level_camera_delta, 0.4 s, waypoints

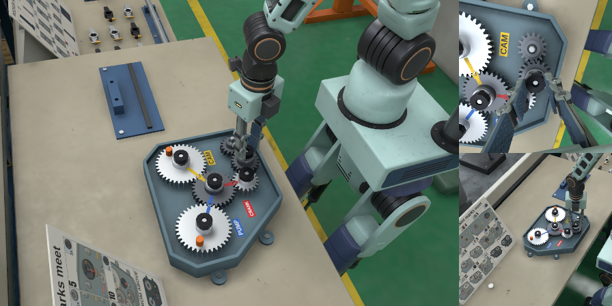R 90 726 652, 0 100 1, 71 0 70, 31. Base. Camera 828, 5 75 65, 100 -7 0

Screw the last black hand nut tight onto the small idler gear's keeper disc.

R499500500499500500515 B500500500
